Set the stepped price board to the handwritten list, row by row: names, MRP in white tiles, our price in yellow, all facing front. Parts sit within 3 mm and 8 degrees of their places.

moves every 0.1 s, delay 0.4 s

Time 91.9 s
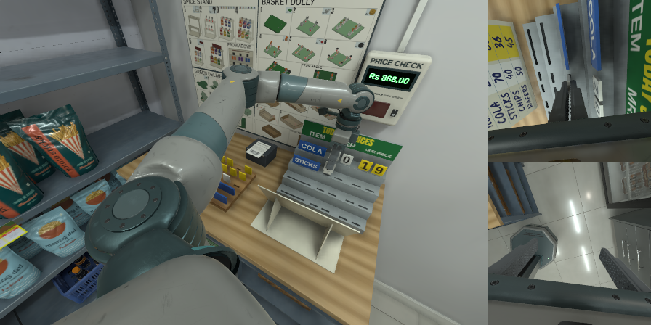C541 R639576205500600500555500417128e603488130 L581622387500600500554500584005e495547388 E557541

L499511500
L499509499500500500513
L499506499
hold
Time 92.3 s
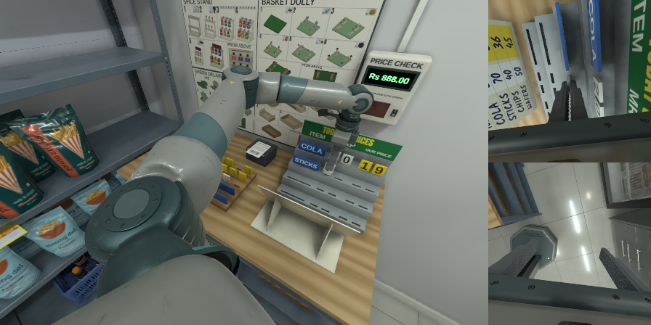C541 R639575205500600500555500417128e603488130 L581624387500600500554500584005e496548388 E557541

hold
L499498500
L499491500e502493499
L497482501
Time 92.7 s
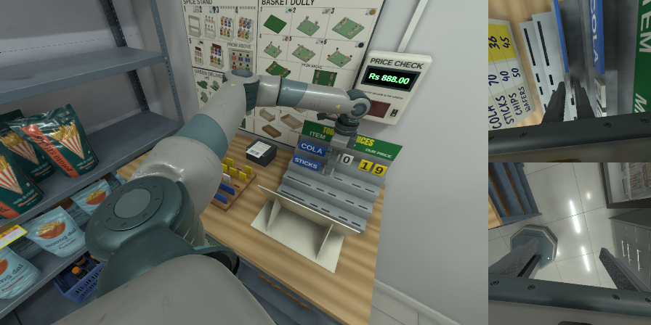C541 R639575205500600500555500417128e603488130 L581627387500600500554500584018e496550388 E557541

L486474508
L471471517
L456477527
L445485533500500500503
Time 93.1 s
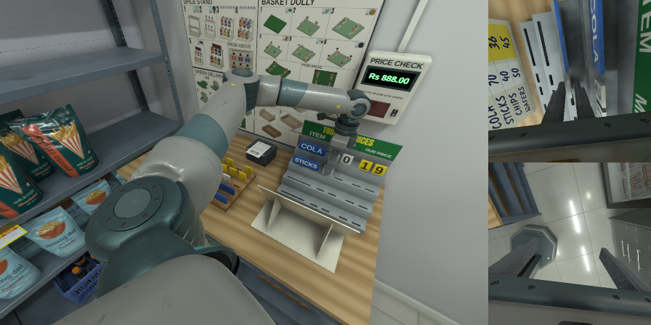C541 R639576205500600500555500417128e603488130 L581626387500600500554500584018e496548387 E557541

L439493536
L437498537
L436502535
L435505532
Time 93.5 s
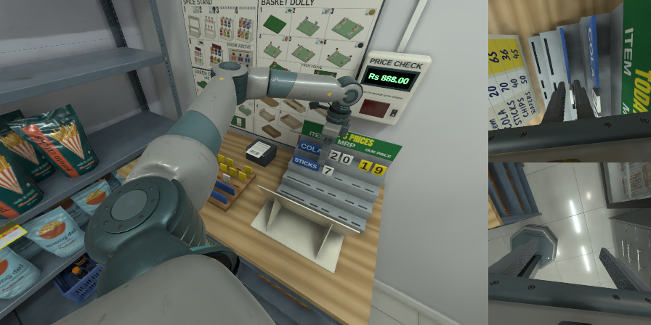C541 R639576205499600500555500417128e603488130 L569618395500600500554500584018e484545390 E557541

L433508528
L431510525e445508494
L431511522500500500503e444507491
L431512521
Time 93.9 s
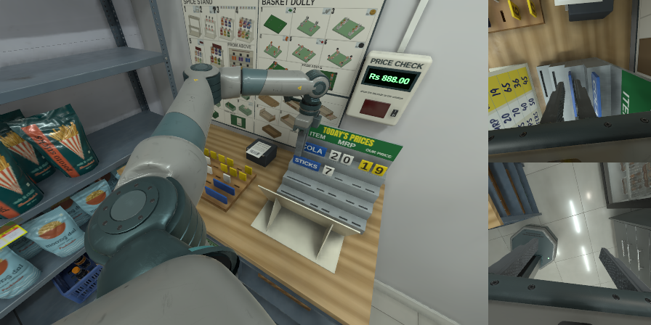C541 R639576205500600500555500417128e603488130 L549618406500600500554500584021e465548390 E557541

L431514519
L430515517
L430516515
L430516515
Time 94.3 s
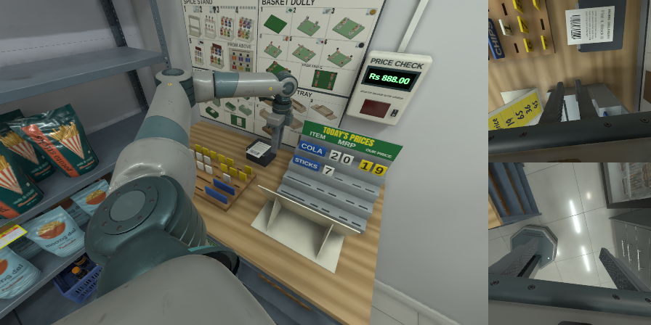C541 R639575205500600500555500417128e603488130 L527622414500600500554500584024e446550387 E557541

L431516515
L431516514501500501503
L431516514
L430516515
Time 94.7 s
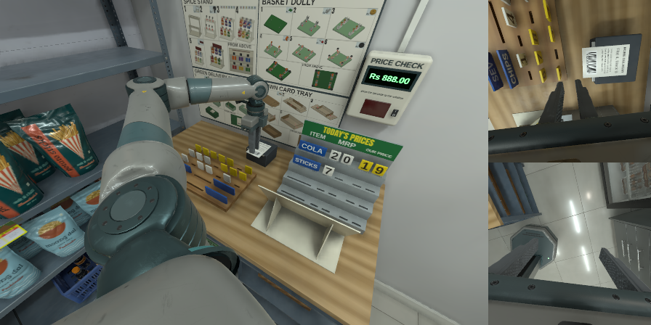C541 R639575205500600500555500417128e603488130 L504627419501600500554500584024e428554381 E557541

L430517515
L431517515e469508477
L436517514
L442517512
